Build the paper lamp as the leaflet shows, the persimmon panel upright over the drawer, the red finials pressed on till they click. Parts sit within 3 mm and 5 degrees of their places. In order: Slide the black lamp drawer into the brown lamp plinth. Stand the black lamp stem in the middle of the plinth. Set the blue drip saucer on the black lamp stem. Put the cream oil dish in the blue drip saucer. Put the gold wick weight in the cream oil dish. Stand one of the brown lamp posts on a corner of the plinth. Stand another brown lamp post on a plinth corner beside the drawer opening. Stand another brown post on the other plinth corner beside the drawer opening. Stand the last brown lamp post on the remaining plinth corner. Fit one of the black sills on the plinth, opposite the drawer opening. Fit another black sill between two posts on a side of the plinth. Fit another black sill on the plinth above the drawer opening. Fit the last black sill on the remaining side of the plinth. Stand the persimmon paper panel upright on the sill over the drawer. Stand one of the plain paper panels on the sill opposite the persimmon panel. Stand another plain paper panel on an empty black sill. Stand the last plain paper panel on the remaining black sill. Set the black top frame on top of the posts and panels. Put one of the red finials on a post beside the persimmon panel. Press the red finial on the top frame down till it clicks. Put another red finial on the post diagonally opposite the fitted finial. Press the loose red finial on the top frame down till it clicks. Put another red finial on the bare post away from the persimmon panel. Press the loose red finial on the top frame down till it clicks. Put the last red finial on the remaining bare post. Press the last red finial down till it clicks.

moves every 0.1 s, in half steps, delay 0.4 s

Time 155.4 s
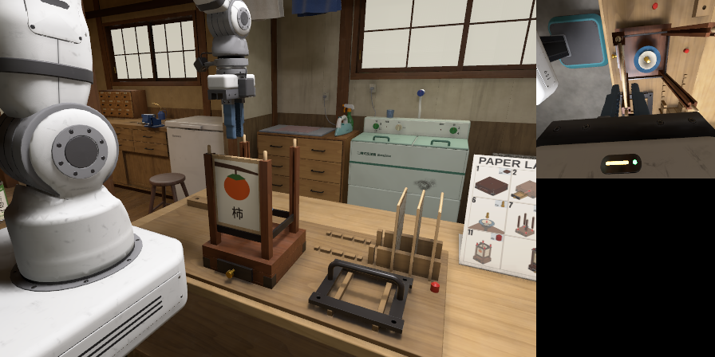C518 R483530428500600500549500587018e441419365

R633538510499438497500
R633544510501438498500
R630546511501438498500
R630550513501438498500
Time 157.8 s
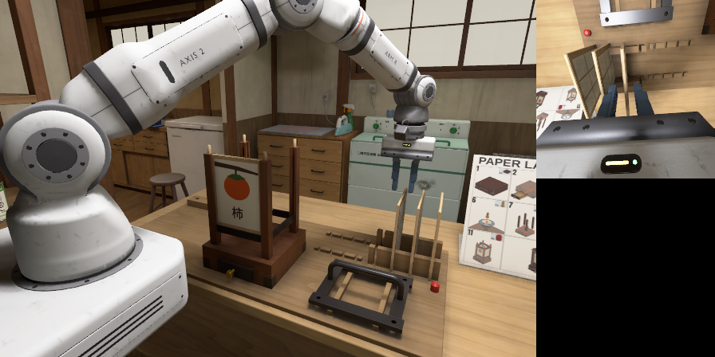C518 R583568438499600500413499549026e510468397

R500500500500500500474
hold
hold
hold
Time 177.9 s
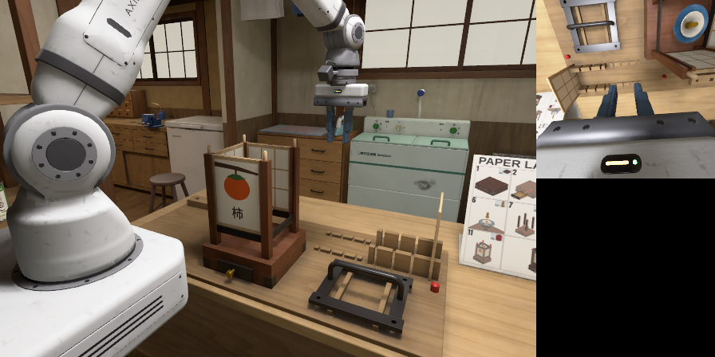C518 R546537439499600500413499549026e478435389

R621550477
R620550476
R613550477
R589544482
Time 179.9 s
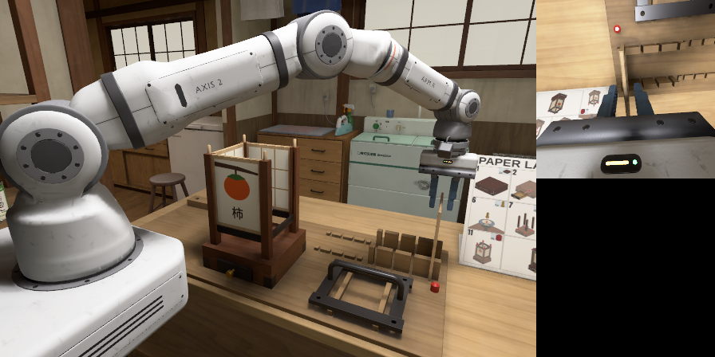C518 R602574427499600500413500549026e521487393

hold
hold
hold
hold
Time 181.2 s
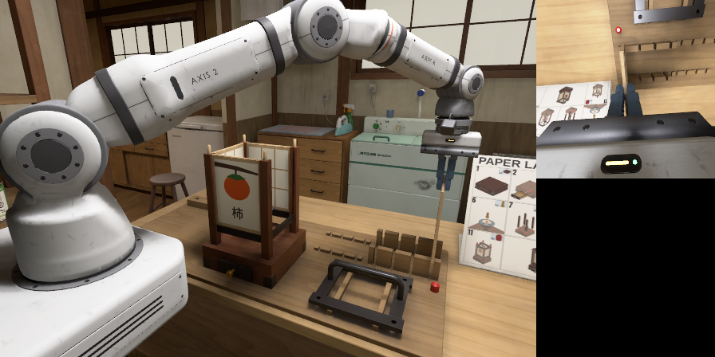C518 R601559427500600500413500549005e519481392

R404404504
R400408504
R398408504
R395408505
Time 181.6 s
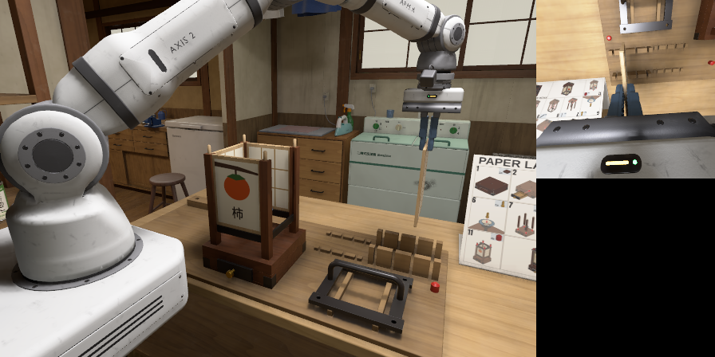C518 R587536428500600500413500549005e507460390

R395412505499502502500
R394412504
R393414506
R391416505
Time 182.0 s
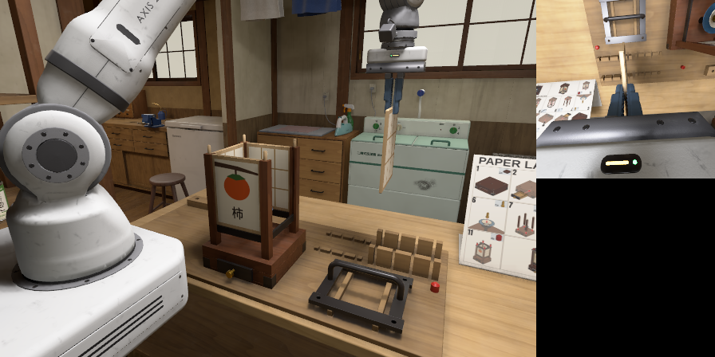C518 R566516429500600500413500549005e489440385

R387424503
R383436504
R377462501
R382492501
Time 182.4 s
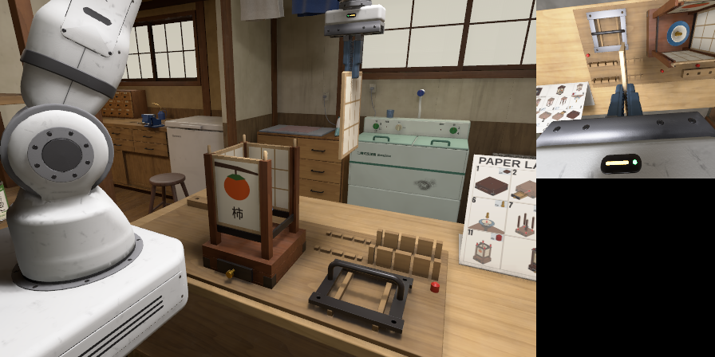C518 R543497430500600499413500549005e470428379

R410522500
R445538502
R477530503
R493512501
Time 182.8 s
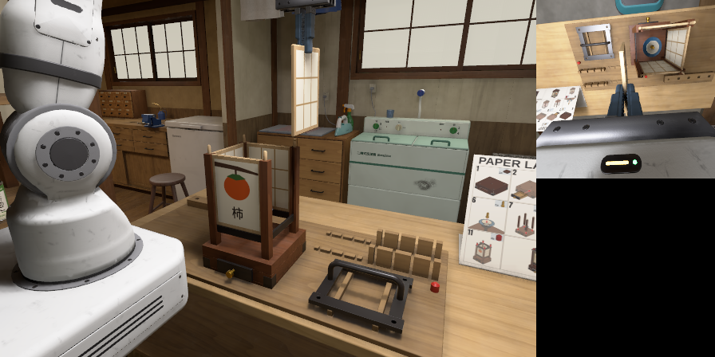C518 R518487431500600499413501549005e451421370

hold
hold
hold
R502500501
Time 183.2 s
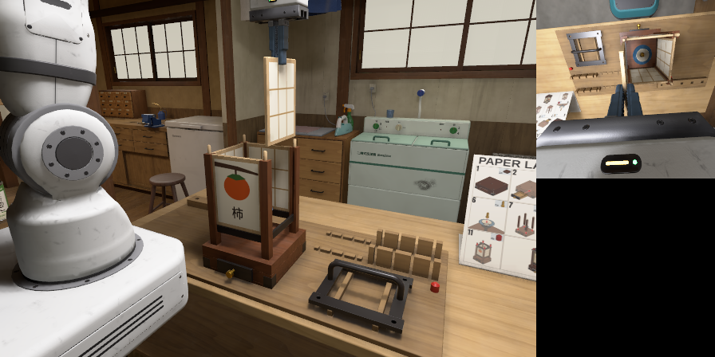C518 R508492431500600499413500549005e444419366

R502504501
R501508503
R499510502
R499512502
R499512502
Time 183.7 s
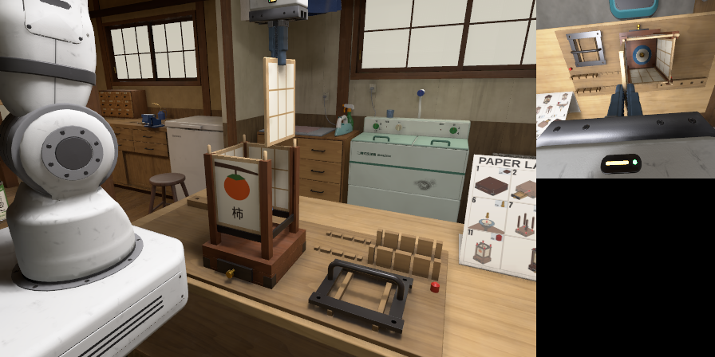C518 R508493431500600499413500549005e444419365

R501510503
R502510501
R500512500
R498512499
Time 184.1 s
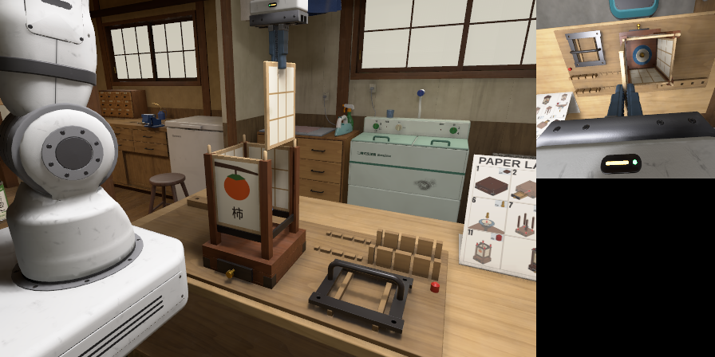C518 R508495431500600499413500549005e445419366

R500512500
R500510500
R500510500
R500508500
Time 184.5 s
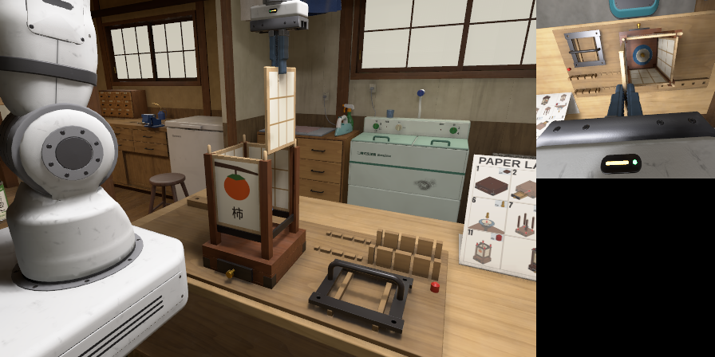C518 R508497432500600499413500549005e445419367

R500506500
hold
hold
hold
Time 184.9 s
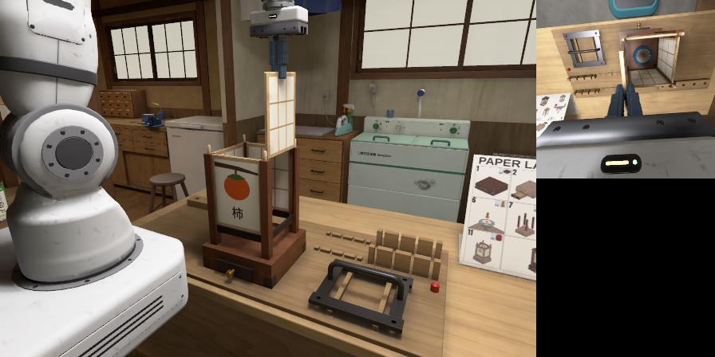C518 R508500432500600499413500549005e445419367

R500532500
R501570498
R501596498501498498500
R500608500
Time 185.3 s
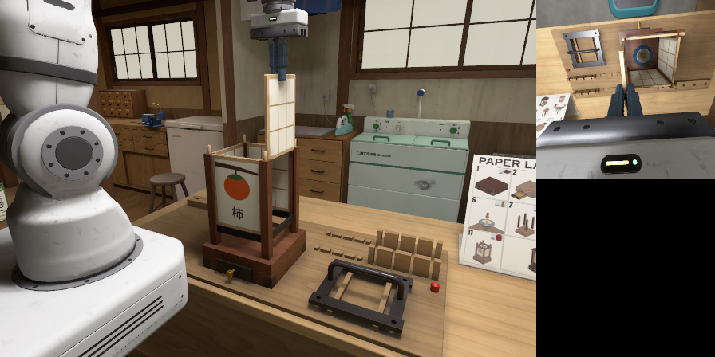C518 R508500432500600499413500549005e446419367

R498614499
R500612500
R500596500
R500576500
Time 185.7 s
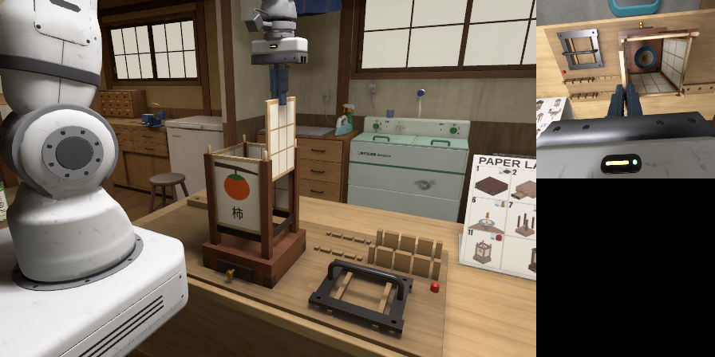C518 R508516432500600499413500549005e448420370

R500548500
R499528497
hold
R500502500
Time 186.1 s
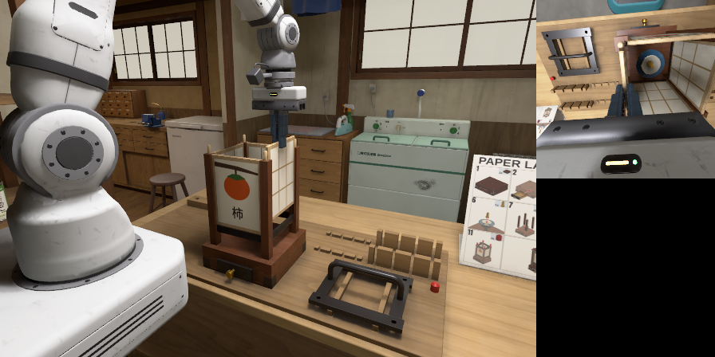C518 R508538432500600499413500549005e456423378

hold
hold
R500500500500500500513
hold
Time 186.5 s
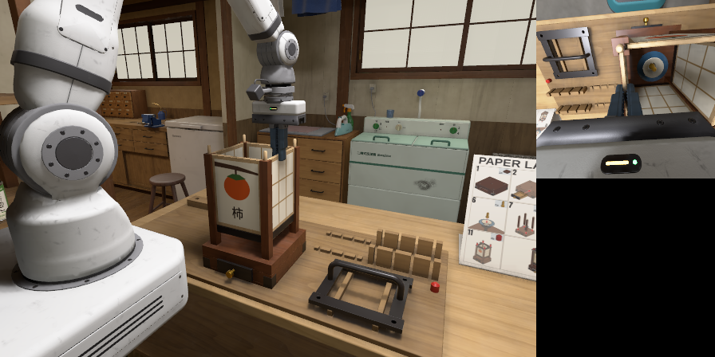C518 R508544431500600500413500549005e459425381

hold
hold
hold
hold
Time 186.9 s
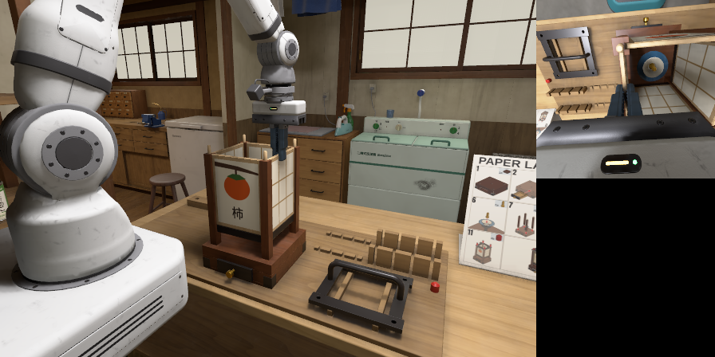C518 R508544432500600500413500549006e459425381

R500470500
R501440498500502500500
R508426492502512501500
R522432484500524500532
R551458468500538500500
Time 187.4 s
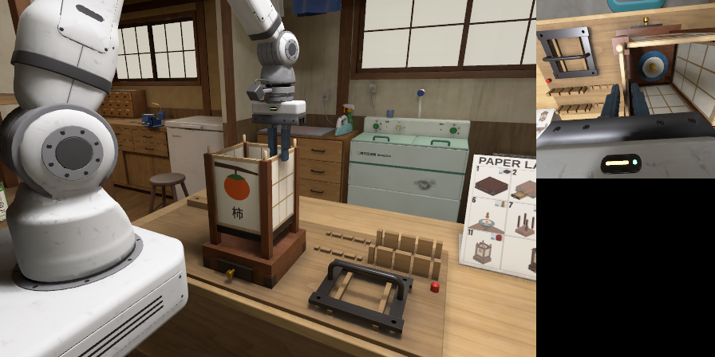C518 R508544432500600500413500549018e459425381

R575490452499550502500
R585530445499558502500
R582564446500560500500
R572588451498562499500
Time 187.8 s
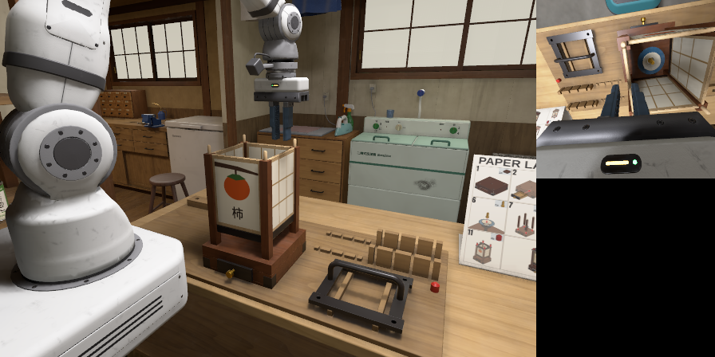C518 R510530430500600500417500556019e454422375

R563600455498564499500
R557606459499564497500
R551610463501562498500
R546612464501562498500
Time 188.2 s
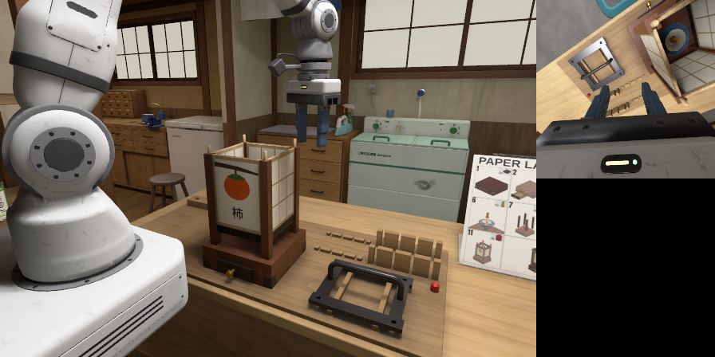C518 R526535419499600500446499584050e463425375

R546612465500562500500
R541612470500562500500
R535606474499558497500
R524588480499546497500
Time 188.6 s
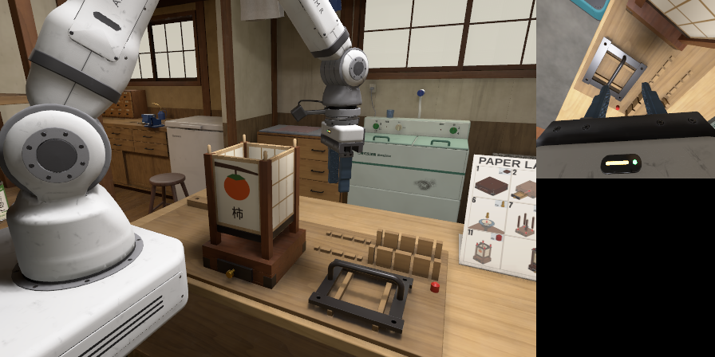C518 R539557410499600500490500600050e480433379

R513564490501532498500
R506534496501518498500
R501512498
R498500499500500500500
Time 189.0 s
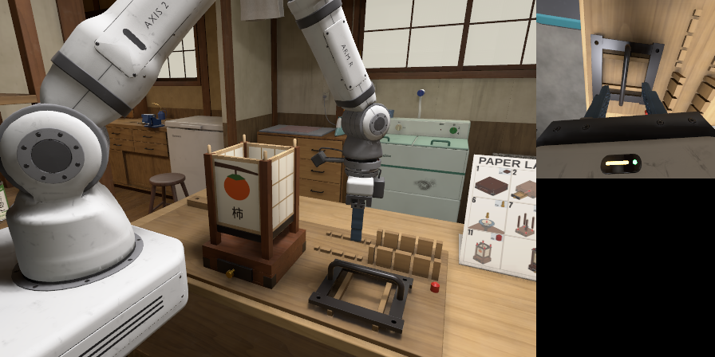C518 R548580403499600500535501594050e498446382

hold
hold
R500524500
R502550501
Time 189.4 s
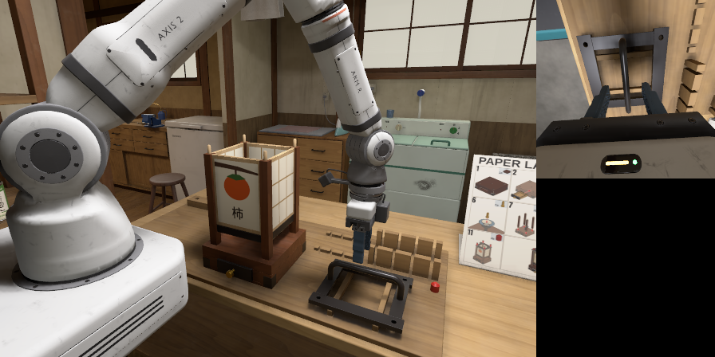C518 R550589402500600500549500587050e503452383

R502560501
R502550501
R500528500
hold
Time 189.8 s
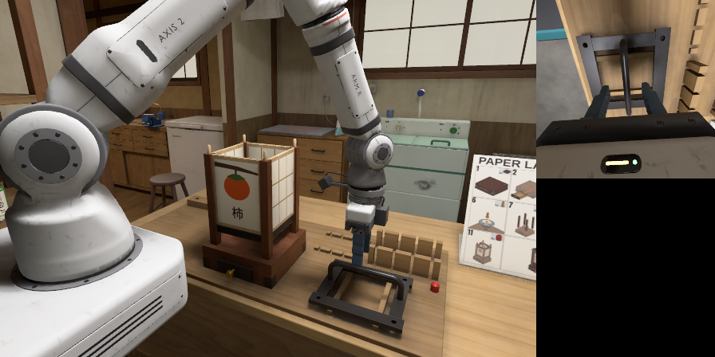C518 R549592402500600500549500587050e504453384

hold
hold
R500500500500500500460
R500500500500500500460
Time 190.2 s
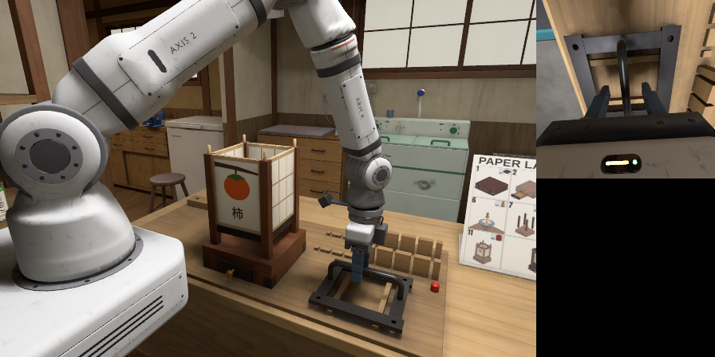C518 R550601402500600500549500587050e509460386

R498500499500500500460
R498500499500500500460
R500498500500500500462
hold
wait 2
